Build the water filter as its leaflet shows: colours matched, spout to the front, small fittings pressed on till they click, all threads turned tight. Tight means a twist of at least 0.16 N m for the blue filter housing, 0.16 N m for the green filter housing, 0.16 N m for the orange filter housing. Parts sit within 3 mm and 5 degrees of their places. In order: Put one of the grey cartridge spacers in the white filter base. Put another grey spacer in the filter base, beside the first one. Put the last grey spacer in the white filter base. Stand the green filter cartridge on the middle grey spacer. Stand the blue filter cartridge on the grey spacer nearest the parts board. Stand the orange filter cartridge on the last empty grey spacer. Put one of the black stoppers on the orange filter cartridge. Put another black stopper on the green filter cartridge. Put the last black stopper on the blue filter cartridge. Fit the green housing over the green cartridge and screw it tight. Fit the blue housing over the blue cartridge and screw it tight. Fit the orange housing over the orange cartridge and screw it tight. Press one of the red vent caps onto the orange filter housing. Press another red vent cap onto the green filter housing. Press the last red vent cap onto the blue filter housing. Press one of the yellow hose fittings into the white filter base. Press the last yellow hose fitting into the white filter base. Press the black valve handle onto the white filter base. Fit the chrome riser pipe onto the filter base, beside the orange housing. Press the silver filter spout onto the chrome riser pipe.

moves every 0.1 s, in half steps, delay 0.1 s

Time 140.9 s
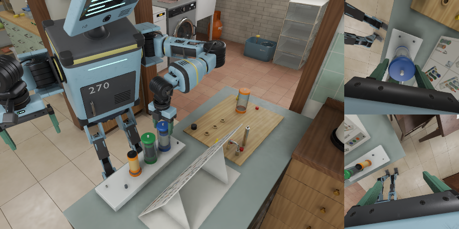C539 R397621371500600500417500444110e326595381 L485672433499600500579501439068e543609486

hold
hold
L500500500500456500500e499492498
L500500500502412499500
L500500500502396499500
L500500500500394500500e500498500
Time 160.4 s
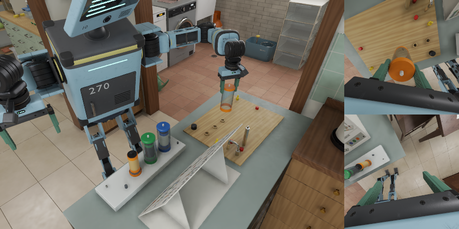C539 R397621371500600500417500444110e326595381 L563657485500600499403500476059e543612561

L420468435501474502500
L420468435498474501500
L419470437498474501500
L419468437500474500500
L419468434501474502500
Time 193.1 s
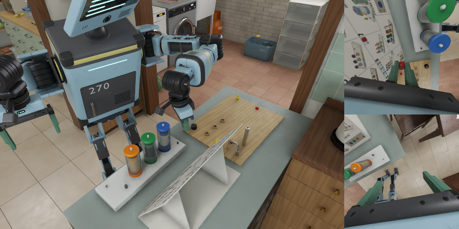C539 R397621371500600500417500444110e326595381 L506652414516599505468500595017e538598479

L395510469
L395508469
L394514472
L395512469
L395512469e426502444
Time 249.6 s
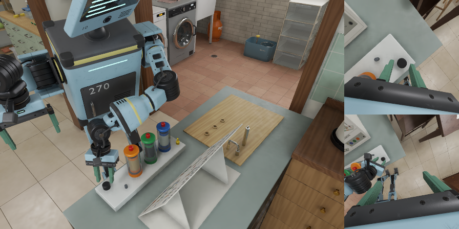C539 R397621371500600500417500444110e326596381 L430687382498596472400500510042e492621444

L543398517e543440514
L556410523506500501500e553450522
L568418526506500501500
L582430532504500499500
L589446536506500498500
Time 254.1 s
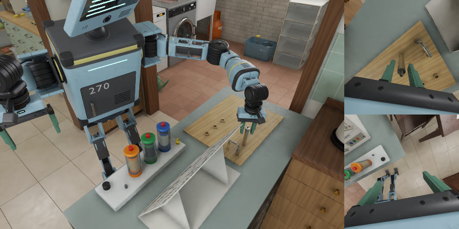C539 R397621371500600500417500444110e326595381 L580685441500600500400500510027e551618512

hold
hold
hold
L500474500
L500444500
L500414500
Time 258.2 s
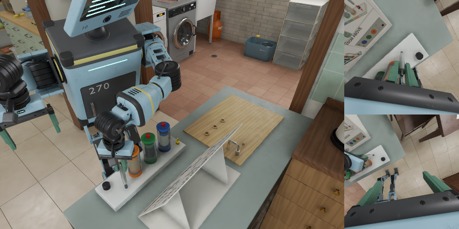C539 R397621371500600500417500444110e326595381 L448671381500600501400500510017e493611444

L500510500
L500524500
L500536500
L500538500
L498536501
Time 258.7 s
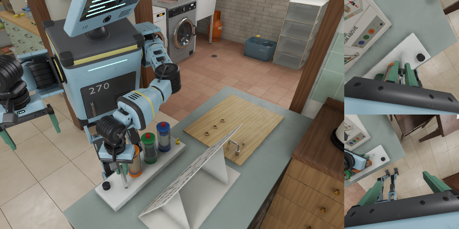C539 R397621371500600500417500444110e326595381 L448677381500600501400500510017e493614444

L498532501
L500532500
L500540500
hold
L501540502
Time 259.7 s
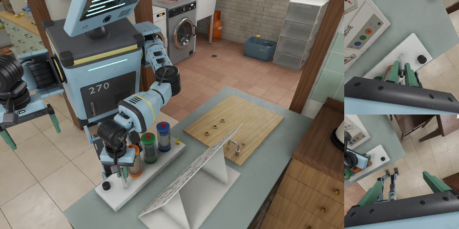C539 R397621371500600501417500444110e326596381 L448680381500600500400500510017e493617444

L498498501502500499512
hold
L500500500
hold
L501496502
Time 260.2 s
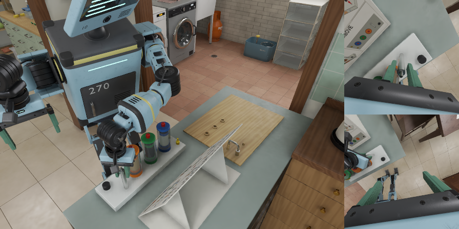C539 R397621371500600500417500444110e326595381 L448680381500600500400500510029e493617444

L499472503e504478499
L500444500e506464501
L500418500e504454502
L503402501e502446503
L523404509500494500500
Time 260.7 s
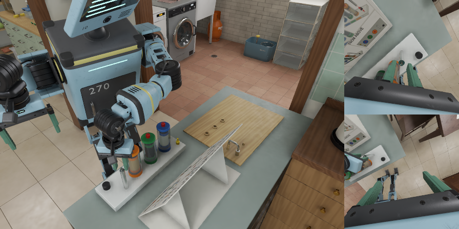C539 R397621371500600500417500444110e326595381 L448666381500600500401500510029e493610444

L547418516500488500511
L574444527500482500500
L591468535501480502500
L601480538501480502500e585486547
L601484538500480500500e580486550
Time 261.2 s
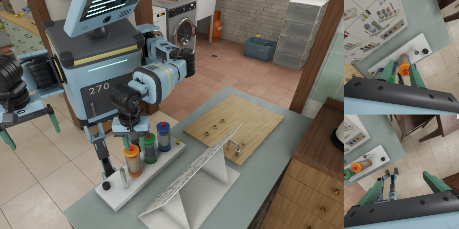C539 R397621371500600500417500444110e326595381 L466650388500600500400500497040e507601451

L601486538500480500500e575490554
L601488538502480499500e568496555
L602484537502480499500e561490558
L601486538500480500500
L601484538500480500500
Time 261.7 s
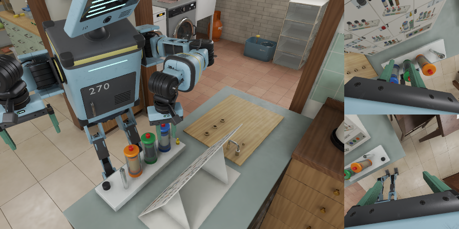C539 R397621371500600500417500444110e326596381 L493645398500600500402500478040e526598465

L601488538503480501500
L601486538502480499500
L601486538500480500500
L601484538500480500500e532494555
L601486538500480500500e527492551
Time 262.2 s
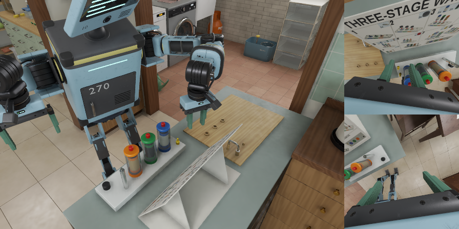C539 R397621371500600500417500444110e326595381 L520641408499600500408499460040e539598481

L601490538500480500500e525496551
L601498538502478499500
L601502538502480499500
L601512538500480500500
L597528536500480500500
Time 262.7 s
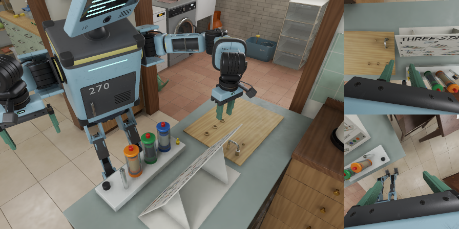C539 R397621371500600500417500444110e326595381 L547640418499600500417500444040e545598494

L590542533499480498500e513516530
L577564528501482497500
L562582524500484500500
L537598516500488500500
L520604508499492498500
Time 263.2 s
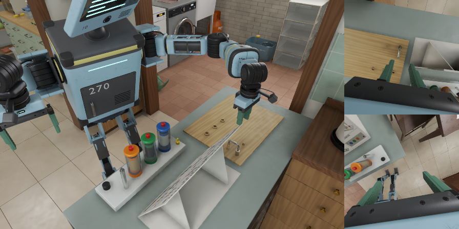C539 R397621371500600500417500444110e326595381 L568656426499600500428499430040e549605501

L506608501499496498500e502540499
L500604500500498500500
L499582498
L500558500
L500528500
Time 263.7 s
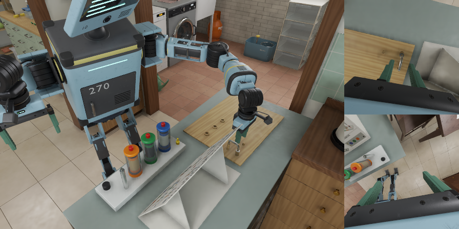C539 R397621371500600500417500444110e326595381 L569682426499600500430499428040e549616500

hold
hold
hold
L500534500
L500568500
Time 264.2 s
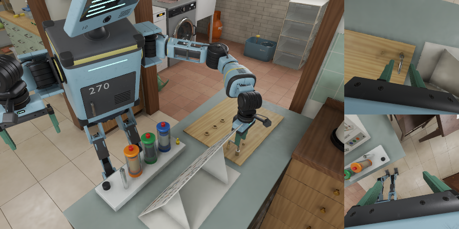C539 R397621371500600500417500444110e326595381 L569684426499600499430499428040e549618500

L500582500
L501568497
L499554498e493518490
L498538501
L500518500
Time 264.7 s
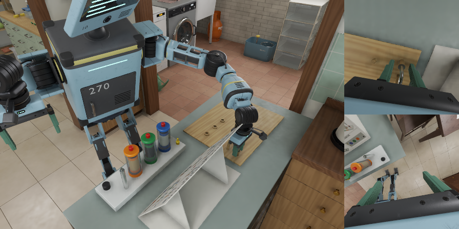C539 R397621371500600500417500444110e326595381 L569703426499600500430499428040e547626497

hold
hold
L500500500500498500468
hold
hold
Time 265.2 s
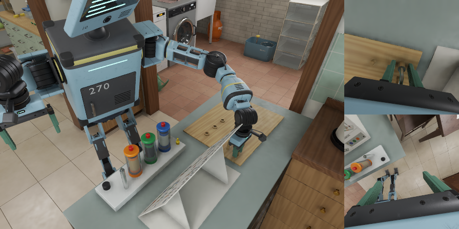C539 R397621371500600500417500444110e326596381 L569704426499600500431499428026e547627497

hold
hold
hold
L500474500
L500442500
L500412500
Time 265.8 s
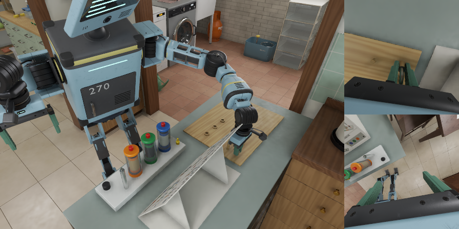C539 R397621371500600501417500444110e326596381 L569700426499600500431499428017e547626497

L498400501
L500390500e508448512
L500390500e504446507
L500390500
L499390498
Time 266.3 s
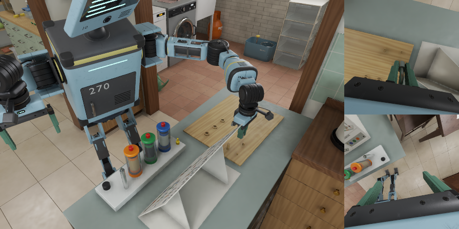C539 R397621371500600500417500444110e326596381 L569672426500600499431499428017e549614501

L497392499
L492394496
L469404487e491454487
L444418477e489456483
L422446470
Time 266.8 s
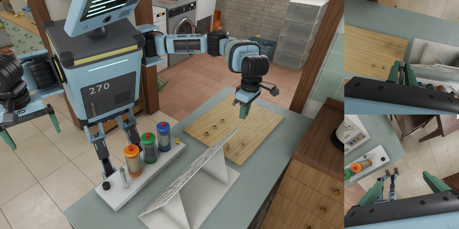C539 R397621371500600500417500444110e326595381 L564645424500600499431499428017e548602500

L406474464
L399496462500498500500
L398510460
L398520460e483498461
L399522462
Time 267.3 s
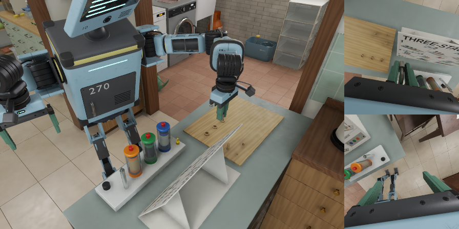C539 R397621371500600500417500444110e326596381 L539641415500600500431500427017e545599493

L401522463
L401524463500498500500
L401524460e468502445
L401524460e464500447
L399524462
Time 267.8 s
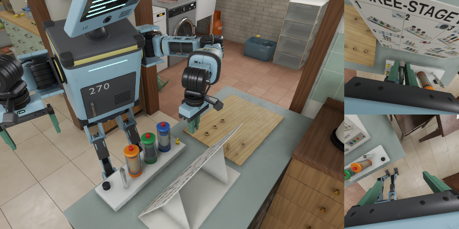C539 R397621371500600500417500444110e326596381 L512647405500600500432500427017e538599479

L399524462
L401524463
L399522462498498501500
L399522462e439506442
L399522462e433504444
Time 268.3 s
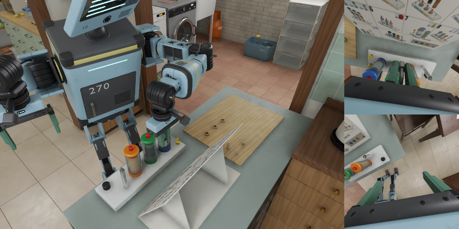C539 R397621371500600500417500444110e326595381 L485654395500600500433500426017e525602464

L402524462500500500500e427508445
L401524460500498500500e422512449
L399524462e417514452
L403524464e413516457
L423516472e429512470
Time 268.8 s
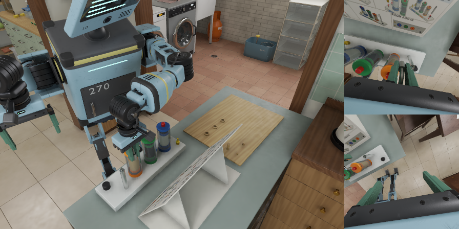C539 R397621371500600501417500444110e326596381 L458660385500600501433501425017e505604449

L446510481e449508481
L474508491
hold
hold
hold
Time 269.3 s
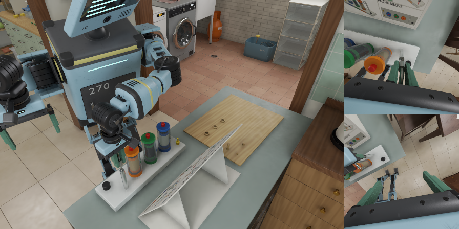C539 R397621371500600500417500444110e326595381 L448662381500600500433500425017e493606444

L500510500
L500522500
L500534500
L500536500
L500534500
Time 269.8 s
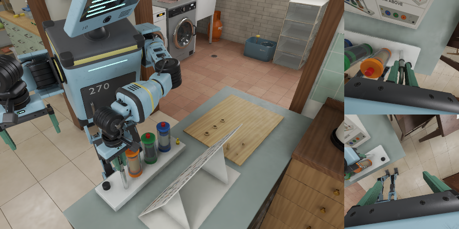C539 R397621371500600500417500444110e326595381 L448668381500600501433500425017e493609444

L500530500498500501500
L500530500
L502538499
L502540499
hold
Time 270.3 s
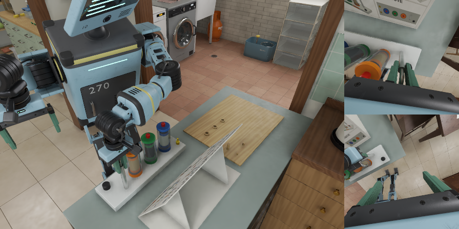C539 R397621371500600500417500444110e326595381 L448671381500600499433499425018e494612444

hold
L501514502
L501498502
Le500492500
L500498500501500502512
hold
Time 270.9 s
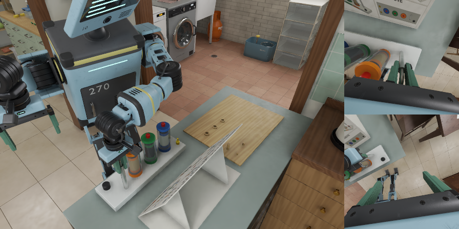C539 R397621370500600501417500444110e326596381 L448671381500600500433500425017e494611444

hold
L500500500502500499500
L500496500
L500474500
L501446502
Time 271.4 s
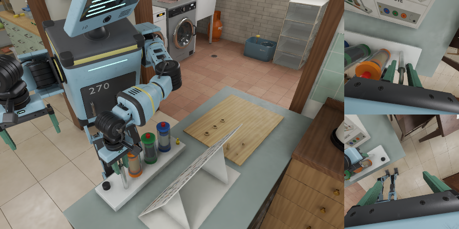C539 R397621371500600500417500444110e326595381 L448671381500600501434500425029e493611444

L501418504
L501404512500500500540
L504404531500500500540e526442517
L508414555500500500540e544444526
L511434577500500500530e562458535
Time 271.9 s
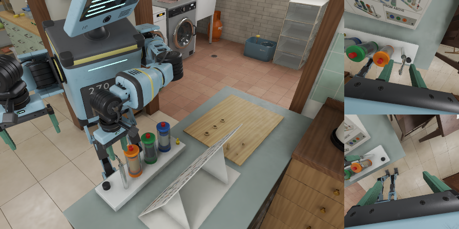C539 R397621371500600501417500444110e326595381 L449650385500600500433500425050e496599446

L514452592e567468539
L515470601e570478542
L512472600e563480544
L510484583e548488535
L507488558
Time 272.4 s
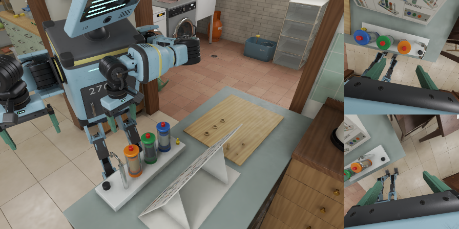C539 R397621371500600501417500444110e326596381 L452637408500600499433500425080e513591456

L503496529
L501500509
hold
hold
hold
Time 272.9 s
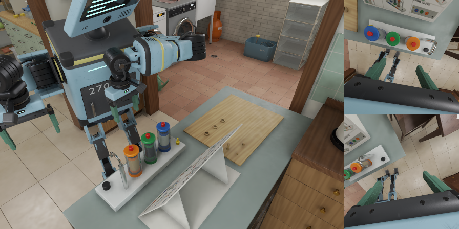C539 R397621371500600501417500444110e326595381 L453635416500600500433500425080e517589460

hold
L500500500
hold
hold
hold
